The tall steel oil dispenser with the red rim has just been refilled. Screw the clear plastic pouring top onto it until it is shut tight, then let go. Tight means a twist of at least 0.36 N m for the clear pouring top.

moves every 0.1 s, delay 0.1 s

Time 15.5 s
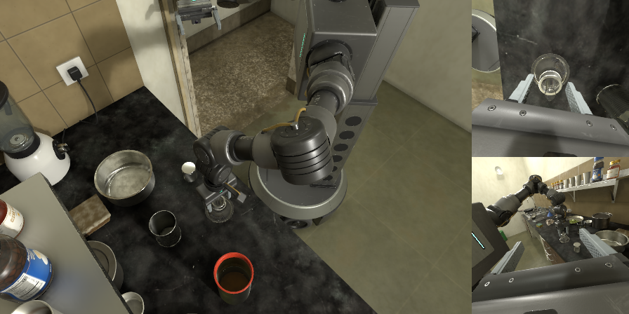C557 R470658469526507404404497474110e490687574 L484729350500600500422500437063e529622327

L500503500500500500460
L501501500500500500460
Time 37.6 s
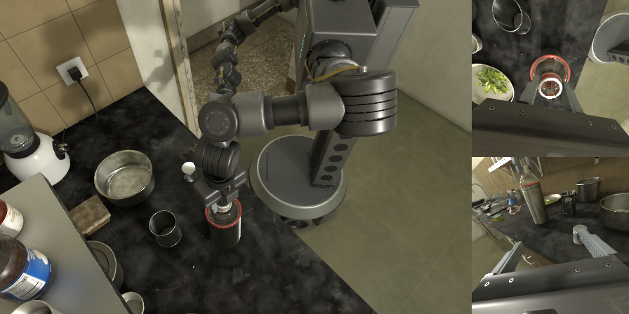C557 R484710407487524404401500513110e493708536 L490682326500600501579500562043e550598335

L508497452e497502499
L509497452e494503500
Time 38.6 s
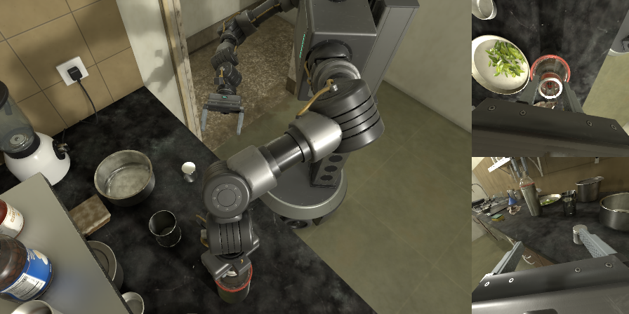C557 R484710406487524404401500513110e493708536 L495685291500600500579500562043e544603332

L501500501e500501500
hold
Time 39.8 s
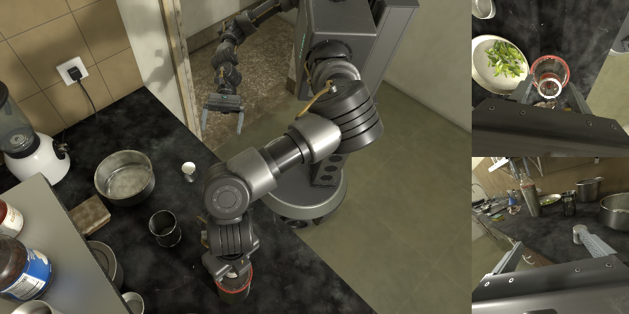C557 R484710407487524404401500513110e493708536 L495686291500600500579500562065e544604332

L500479501499489501500
L502472503498484501504
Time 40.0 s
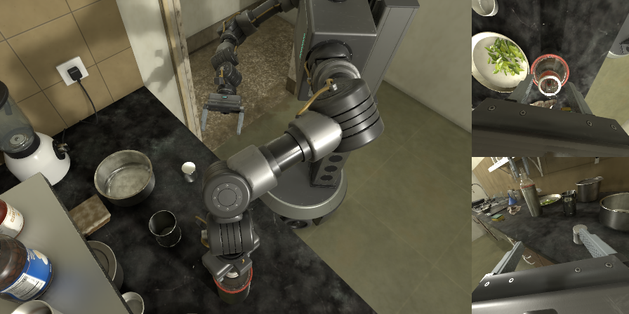C557 R484710407487524404401500513110e493708536 L496683291500600500575500566065e544603332

L506470506496478503500e519482508
L511471509493474506510e536481507
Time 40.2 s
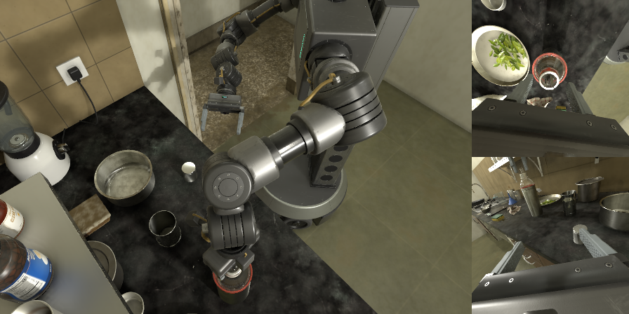C557 R484710407487524404401500513110e493708536 L496677292499600498567502575069e545601334

L517477512489473510500e556487502
L522482515487472513507e565490505
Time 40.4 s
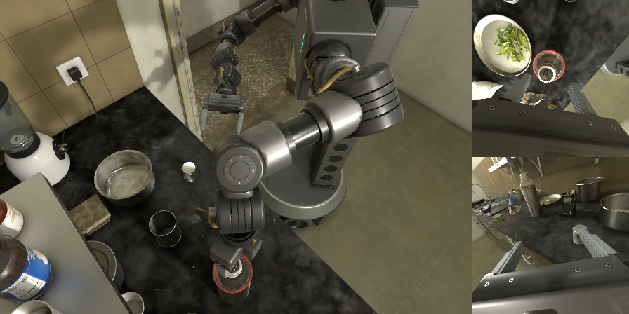C557 R484710407487524404401500513110e493708536 L498672293495600492551509585075e551597335

L525486518486472515500e567495506
L525487519486473517506e562500508
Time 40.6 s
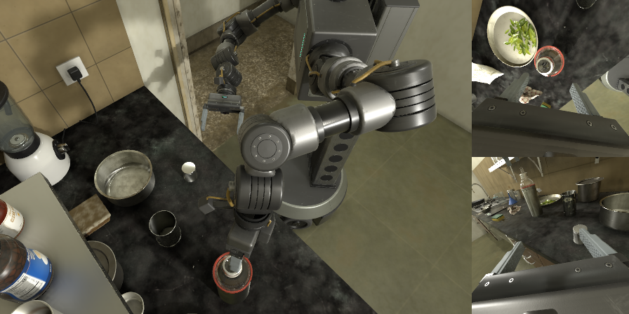C557 R484710407487524404401500513110e493708536 L503669296488597481533522592082e564595335

L521488517488476517500
L519490514491479516500
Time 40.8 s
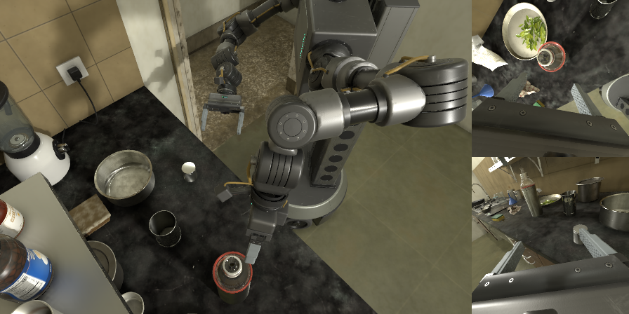C557 R484710407487524404401500513110e493708536 L508666300481593468513534593088e577595337

L514493510494485511500
L509496507496491507500
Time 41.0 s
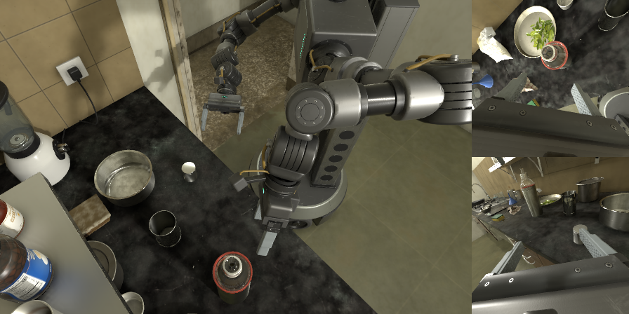C557 R484710407487524404401500513110e493708536 L511665303477589460496540592088e586596339

L504498504498496504500
L501499502
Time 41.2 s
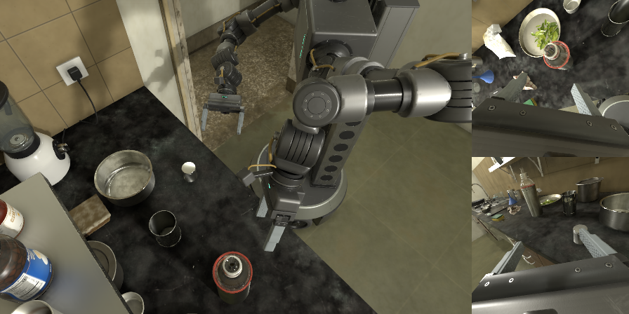C557 R484710407487524404401500513110e493708536 L513664304475587457490542590088e590596340

hold
hold
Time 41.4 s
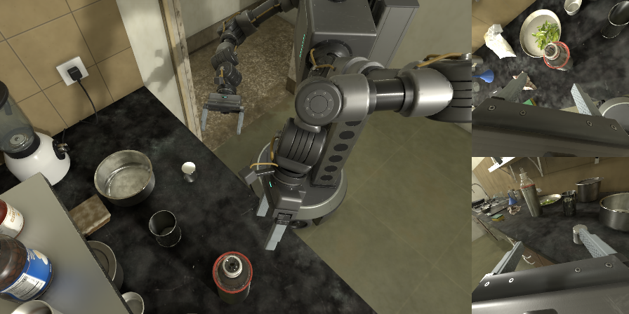C557 R484710407487524404401500513110e493708536 L513664304474586456489542590088e591596340

hold
hold
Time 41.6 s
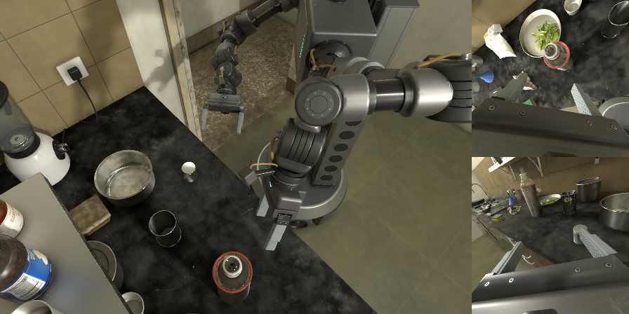C557 R484710407487524404401500513110e493708536 L513664304474586457489542590088e591596340

hold
hold
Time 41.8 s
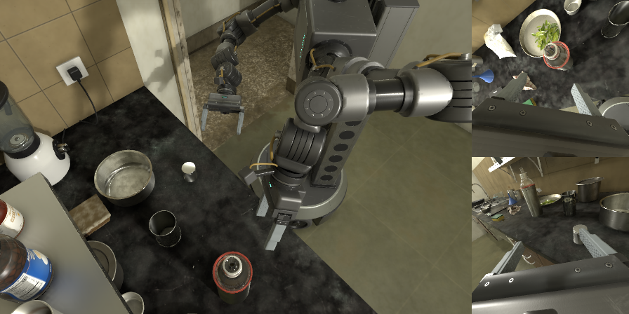C557 R484710407487524404401500513110e493708536 L513664304474586457489542590088e591596340

hold
hold
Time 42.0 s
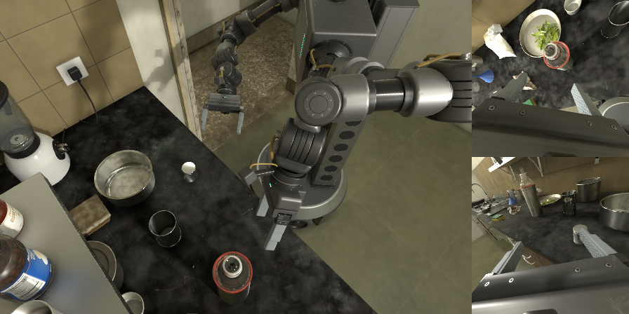C557 R484710407487524404401500513110e493708536 L513664304474586457489542590088e591596340

done
